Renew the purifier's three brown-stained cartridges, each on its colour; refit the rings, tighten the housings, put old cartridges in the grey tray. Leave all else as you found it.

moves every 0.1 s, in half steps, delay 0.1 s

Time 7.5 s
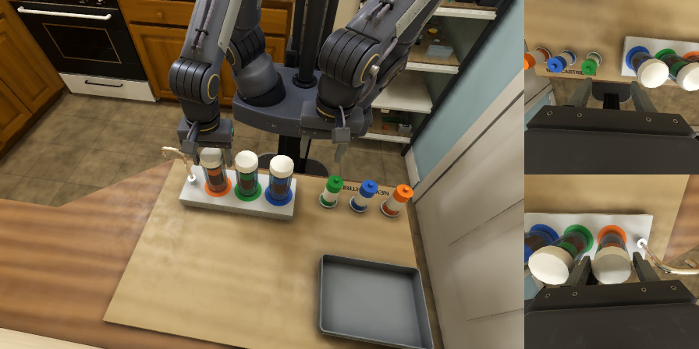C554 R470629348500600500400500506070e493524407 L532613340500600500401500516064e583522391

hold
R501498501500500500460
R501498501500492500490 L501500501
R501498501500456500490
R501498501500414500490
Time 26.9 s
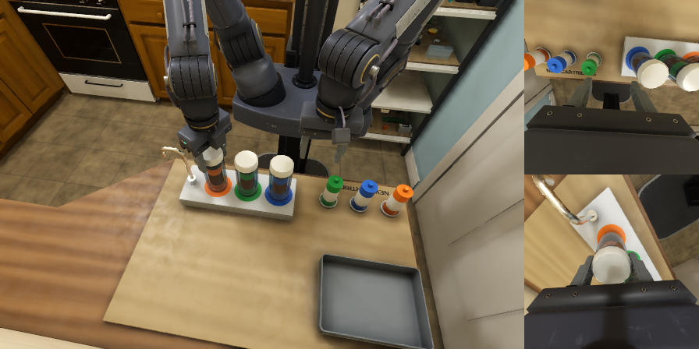C554 R470627347500600500556500583056e460525413 L532613340500600500401500516064e583522391

R500494506500388500500
R499494504500388500500
R499494504500390500500
R499494504500390500500
R500494503500388500500e490502502
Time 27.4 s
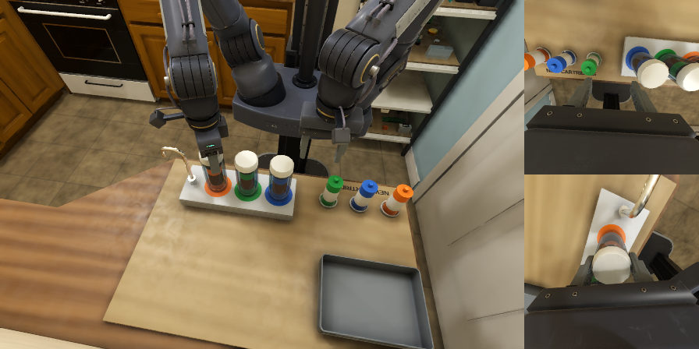C554 R470627348500600500461500592056e456527413 L532613340500600500401500516064e583522391

R500494503500388500500
R500494503500388500500
R500494503500388500500
R501494501500396500500
R501492501500432500500
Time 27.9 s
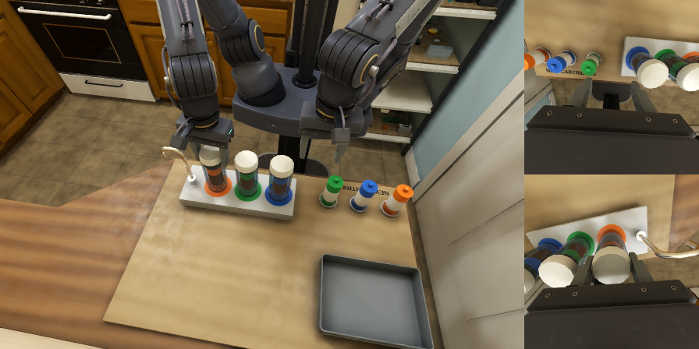C554 R470626348500600500401500517056e452528413 L532613340500600500401500516064e583522391

R501492501500474500500
hold
hold
hold
R500486503
R500468503
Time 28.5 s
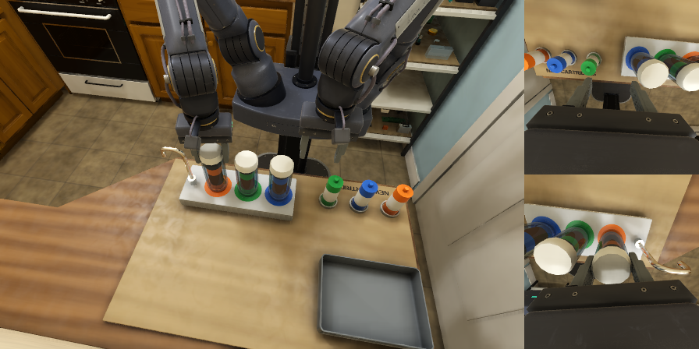C554 R470625348500600500400500497056e451528413 L532613340500600500401500516064e583522391

R501442501
R501422501
R501404501
R501396501
R501398501
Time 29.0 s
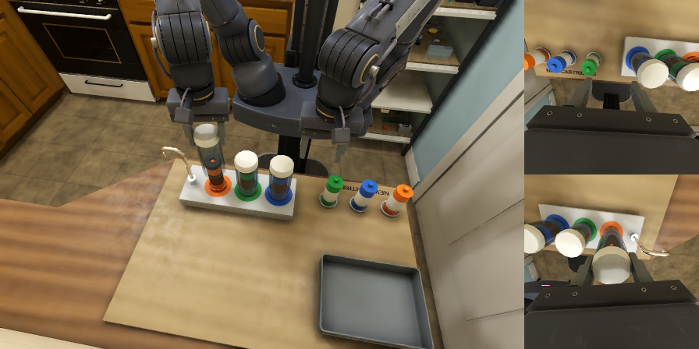C554 R470607348500600500400500497056e452526420 L532613340500600500401500516064e583522391

R500408500
R487428493500504500500
R468448487500510500500 L497500503
R438472475500516500500 L470500505
R417486463500520500500 L441500507
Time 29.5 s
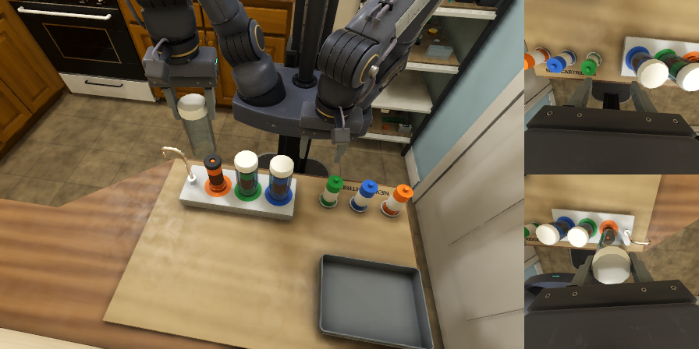C554 R465588346500600500400500501056e453524423 L531613340500600500401500516064e583522391

R407496459500524500500 L411500513501500499500
R404500459500526500500 L394500516
R407500459499524501500 L386500519
R405500457499524501500 L383500519
R405500457499524501500e469540446 L384500518
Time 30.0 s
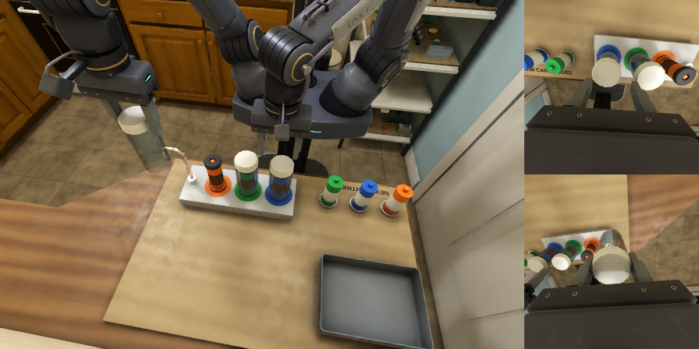C554 R441588334500600500402500522056e449529414 L506613343501600500401501516064e567526386

R411500460499524501500e464548444 L386500516
R427500467499520501500e470544450 L384500518
R450498477500514500500e482536461 L390500517
R476496488e489522476 L410500514
L432500510
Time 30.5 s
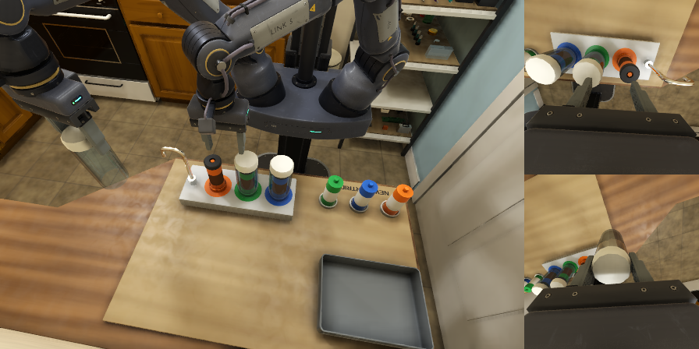C554 R422588325501600500408501539056e442539401 L476614347501600500401501516064e545536384

L466498507
L489498503
hold
R503498503
hold
hold
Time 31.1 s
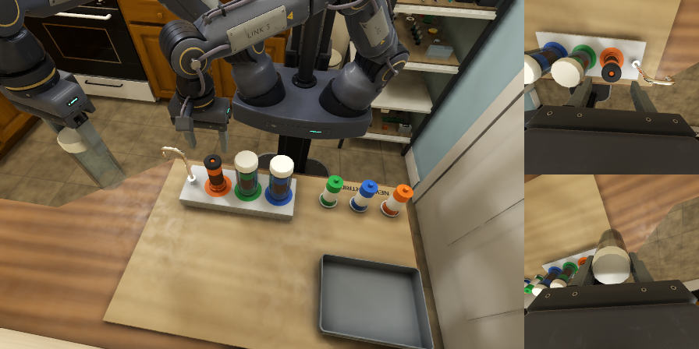C554 R421588325500600500408500539056e442540400 L469614347500600500401500516064e538542384

L504498501
R504496501
L504498501
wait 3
L503520503
L501544501
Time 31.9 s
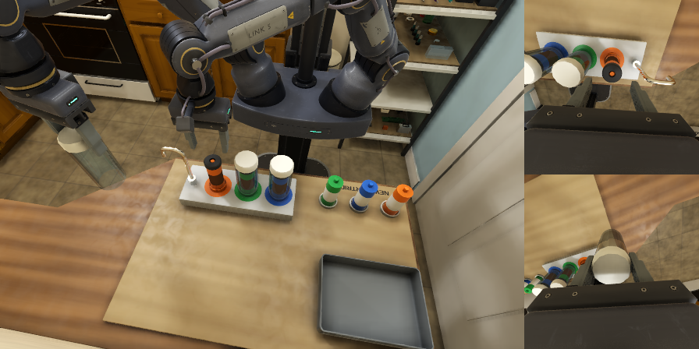C554 R422588325501600500408500539056e442540400 L470614347500600500401500516064e538541384

R503498503 L503558500
L503552500
L503540503
L503526503
L503512503
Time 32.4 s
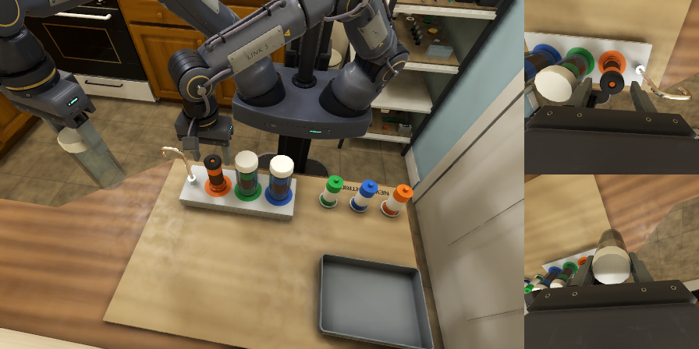C554 R422588325501600500408500539056e442540400 L470626347500600500401500516064e536544382

hold
hold
L501498501499500501460
L501498501499500501460
L501498501500500500460
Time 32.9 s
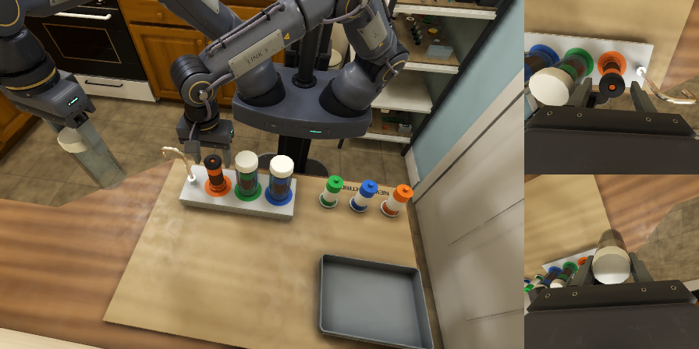C554 R422588325501600500408500539056e442540400 L470628347500600500401500516064e536544382

L503498503500500500460
L503498503500500500460
L503498503500500500490
L501494501500500500490
L501474501500500500490
L503452500
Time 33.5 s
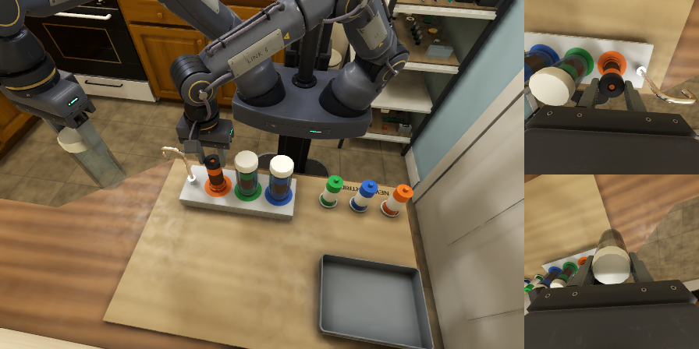C554 R422588325501600500408500539056e442540400 L470628347500600500401500516042e536544382

L508458488
L518482473
L530510448
L536530430
L540542422
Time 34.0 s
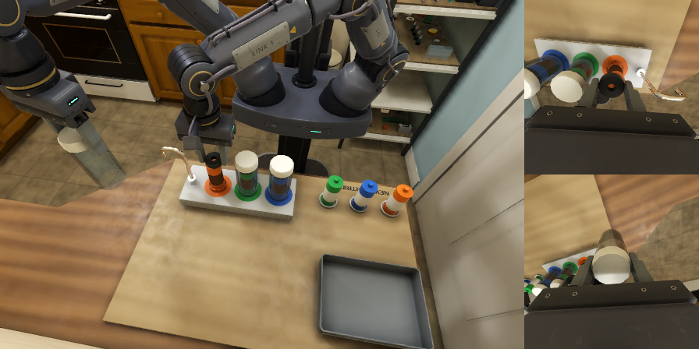C554 R422588325501600500408500539056e442540400 L472622342500600500401500516042e538544380

L543548420
L542548421
L541550418
L539550421
L539552424
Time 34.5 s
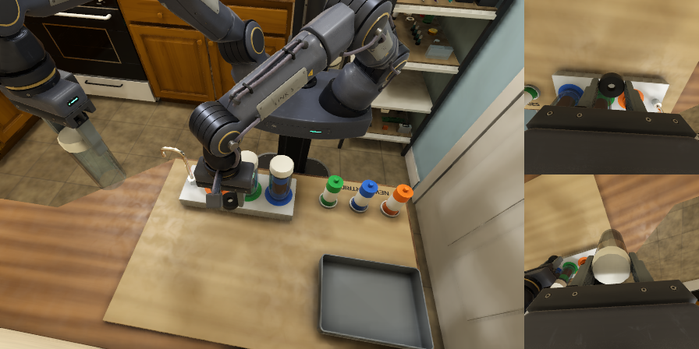C554 R422588325500600500408500539056e442540400 L483634320500600500401500516042e541552368

L538556428
L534560438
L523558458
L513548477
L505524494
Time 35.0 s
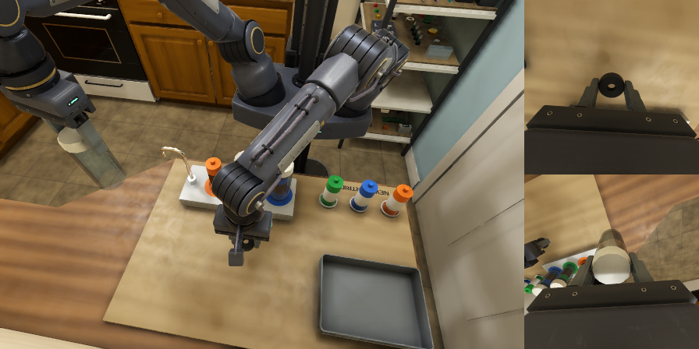C554 R422588325500600500408500539056e442540400 L491649303500600500401500516042e542566358

hold
L503498503
hold
L501502501
L501514501
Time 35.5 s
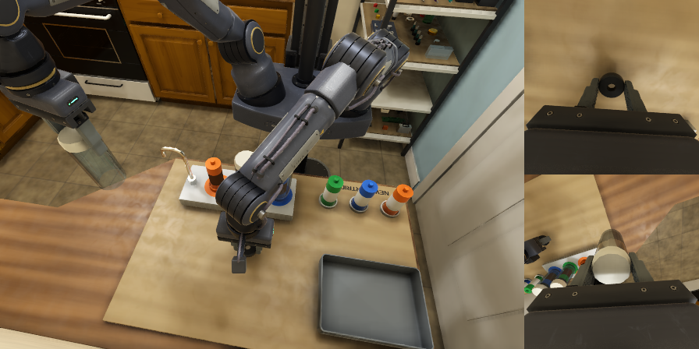C554 R422588325501600500408500539056e442540400 L492653302500600500401500516042e542568357

L501528501
L503536503
L501532501
L501522501
L501514501499500501516
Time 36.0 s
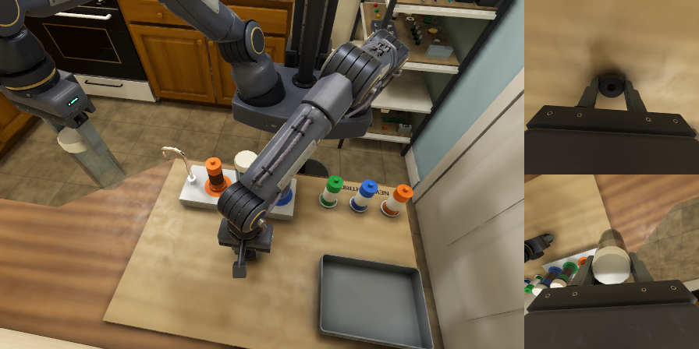C554 R422588325501600500408500539056e442540400 L491660302500600500401500516042e541572356

L503506503
hold
hold
hold
hold
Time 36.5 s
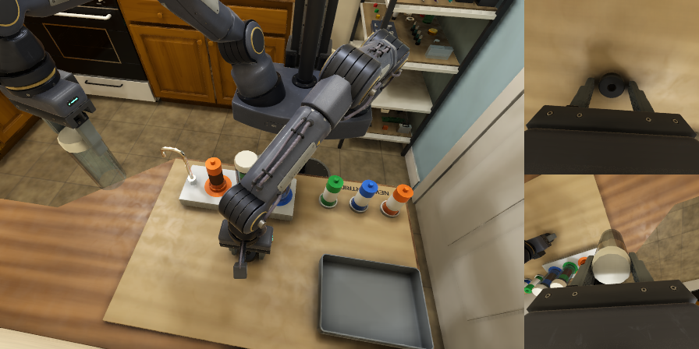C554 R422588325501600500408500539056e442540400 L491662302500600500401500516058e541572356

L501494501
L501476501
L500456503
L492438514
L484428529
L474422542
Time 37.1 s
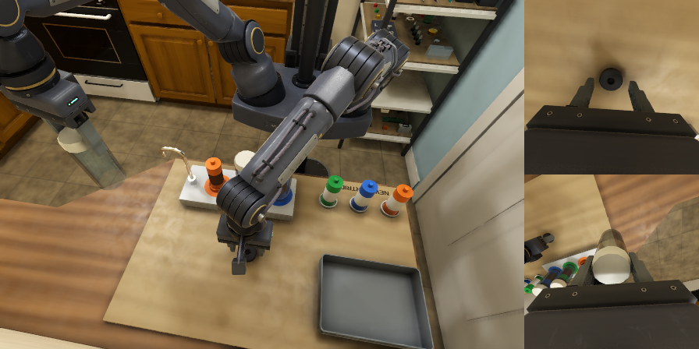C554 R422588325501600500408500539056e442540400 L491654303500600500401500516058e541568357

L466420551500500500503
L462418555
L462420558
L461420562
L462426566
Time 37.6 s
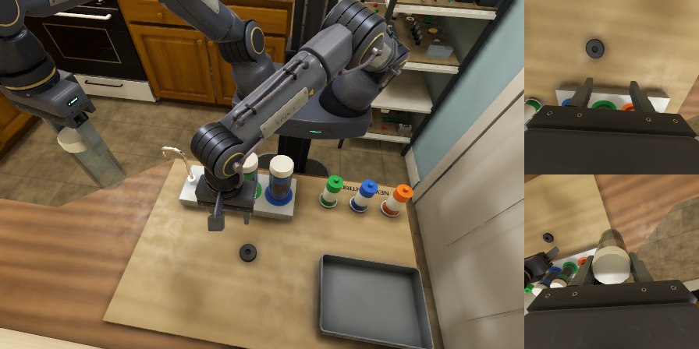C554 R422588325501600500408500539056e442540400 L481634315500600499401500516061e539556366

L467436573
L468442583
L473454593
L480468591
L488482580
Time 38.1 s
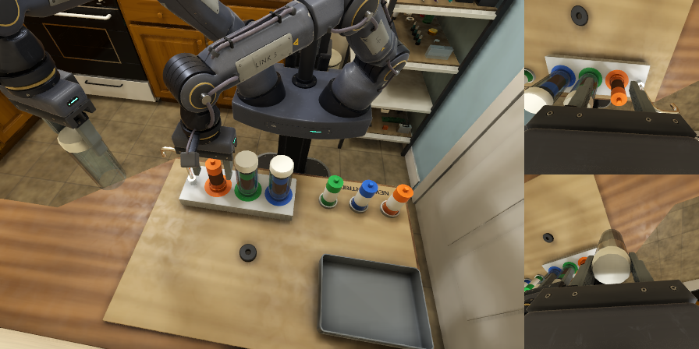C554 R422588325501600500408500539056e442540400 L472618335500600499401500516061e537546378

L493490560
L500496533
L502498513
hold
L501498501
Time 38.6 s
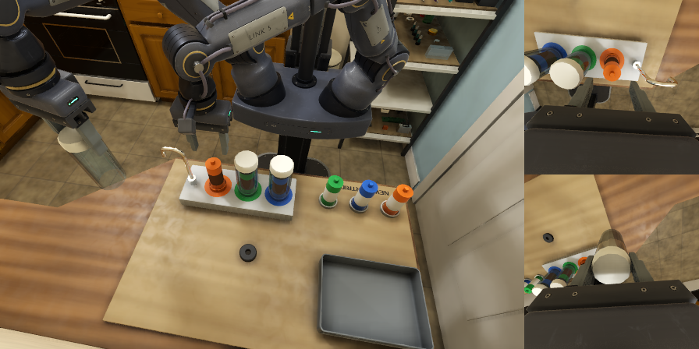C554 R422588325501600500408500539056e442540400 L470616347500600499401500516061e538541384

L501498501
hold
L501510501
L501530501
L501550501
L503562500
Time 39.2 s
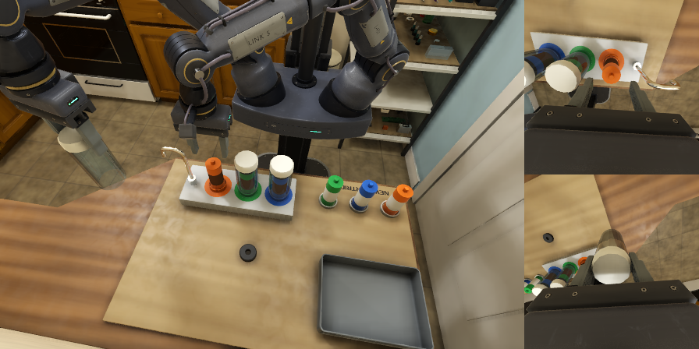C554 R422588325501600500408500539056e442540400 L469620347500600500401500516061e537542384

L504564501
L503558503
L501542501
L501530501
L503516503
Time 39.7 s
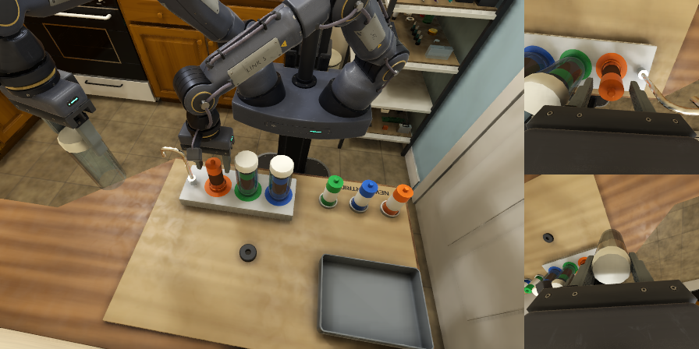C554 R422588325501600500408500539056e442540400 L469634347500600500401500516061e534546382

hold
hold
L501498501
L501498501501500501460
L501498501503500500460
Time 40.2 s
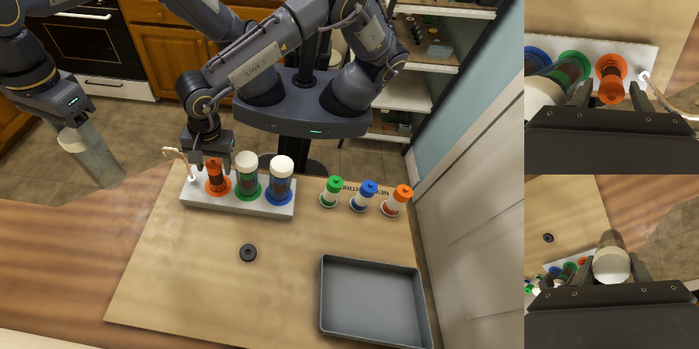C554 R422588325501600500408500539056e442540400 L469636347500600500401500516061e534546382

L503498500500500500460
hold
L503498503500500500460
L503498503500500500490
L501484501500500500490
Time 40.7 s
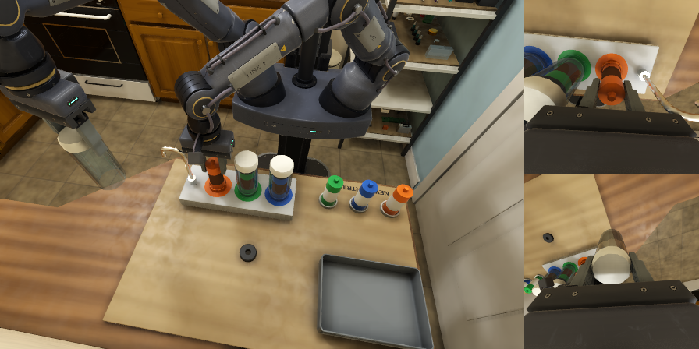C554 R422588325501600500408500539056e442540400 L469636347500600500401500516038e534547381

L501460501500500500490
L507446490
L515452470
L528470441
L540484414
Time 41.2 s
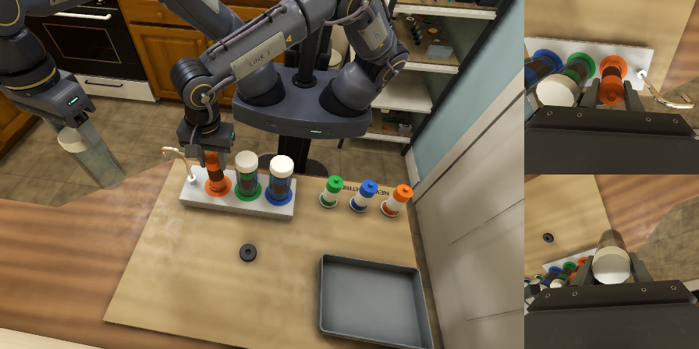C554 R422588325501600500408500539056e442540400 L471627343500600501401500516038e536545381

L554494402
L565498405
L577500416
L588500424
L596502436
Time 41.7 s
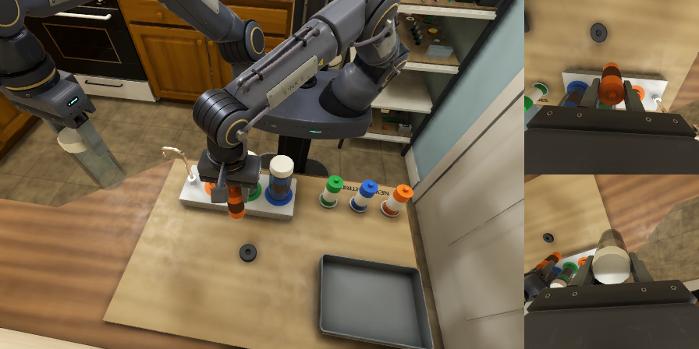C554 R422588325501600500408500539056e442540400 L487626319500600501401500516038e543548370

L603502443
L605502450
L607500450
L606502452
L606502452
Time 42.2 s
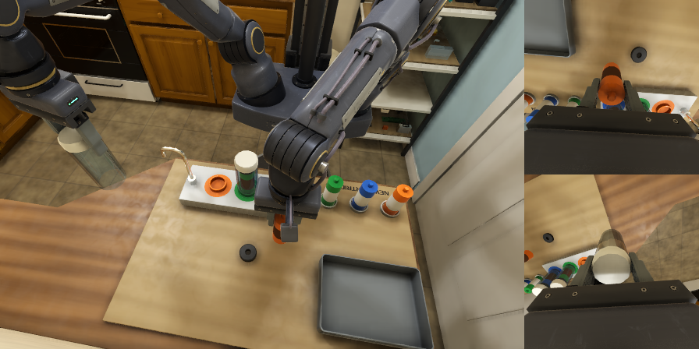C554 R422588325501600500408500539056e442540400 L513627305500600501401500516038e558545364

L609502452
L606502452
L607502450
L607502450
L606502452
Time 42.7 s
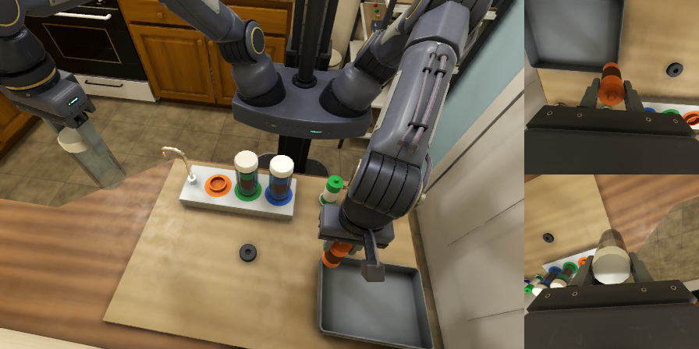C554 R422588325501600500408500539056e442540400 L541628292500600501401500516038e572545360

L608502453
L606502452
L605502453
L596502456
L577502465
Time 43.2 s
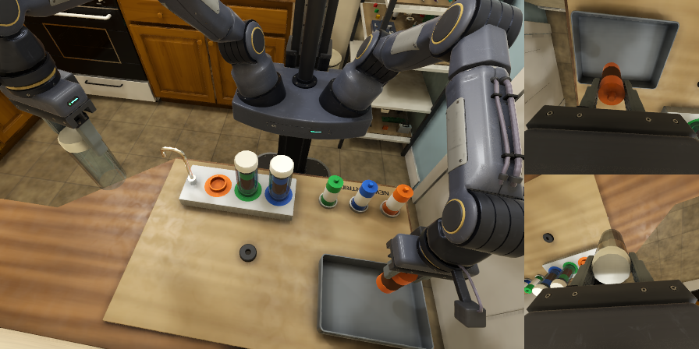C554 R422588325500600500408500539056e442540400 L568629279500600501401500516038e584551354

L549502480
L522500491
hold
L500498503
hold
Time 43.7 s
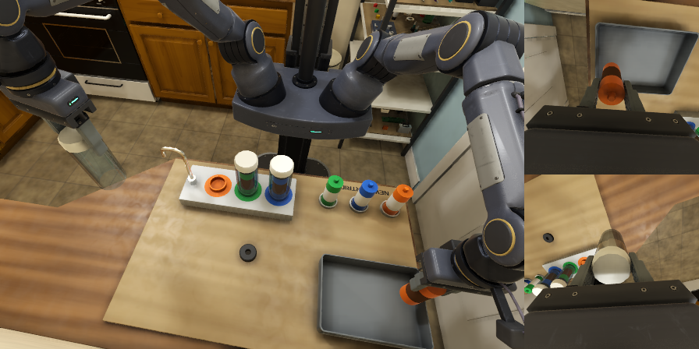C554 R422588325500600500408500539056e442540400 L576629275500600501401500516038e588555351

L500508503
L500528503
L500546503
L500556503
L501552501
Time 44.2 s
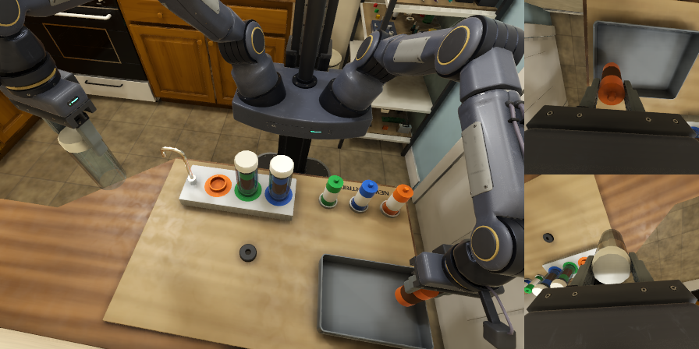C554 R422588325500600500408500539056e442540400 L576636275500600501401500516038e588557350

L500538503
L500520503
L500508503
L501504501499500501516
hold
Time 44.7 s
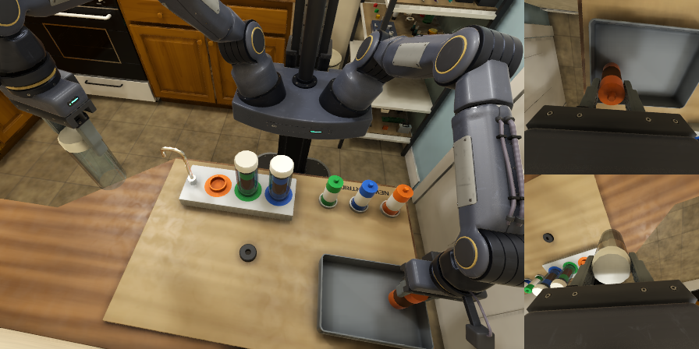C554 R422588325500600500408500539056e442540400 L576643275500600500401500516038e588560349

hold
hold
hold
hold
L502486504
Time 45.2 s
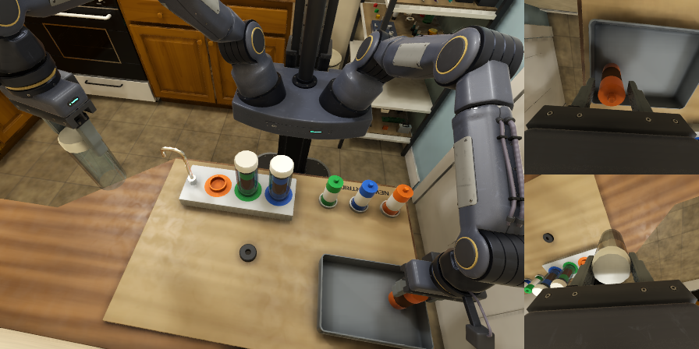C554 R422588325500600500408500539056e442540400 L576644275500600500401500516054e588560349

L500466503
L502440507
L503418514
L508416532
L514436555
